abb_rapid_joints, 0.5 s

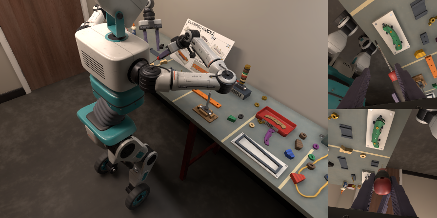R joints 86 45 -74 119 -73 60 -19, 384 9 221, 0 71 -71, -100 0 0, 33. L joints 92 46 -75 104 119 -90 123, 387 106 213, -23 -42 -88, 88 -48 0, 56. Torso joints 324. Base. Camera -446 -780 889, 53 49 -70, 71 -71 5
T_ROB_R: MoveAbsJ [85.8,45.3,-74.2,118.6,-72.6,59.6,-19.1], vmax, fine, tool0;
T_ROB_R: g_MoveTo 32.7;
T_ROB_L: MoveAbsJ [91.6,46.1,-75.1,104.1,119.3,-89.9,123.4], vmax, fine, tool0;
T_ROB_L: g_MoveTo 56.2;
Set_torso [324.3];
Set_base [0.0,0.0,0.0];

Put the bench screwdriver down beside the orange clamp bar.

T_ROB_R: g_MoveTo 0.0;
T_ROB_L: MoveAbsJ [87.5,57.3,-72.7,118.7,116.3,-67.7,149.4], vmax, fine, tool0;
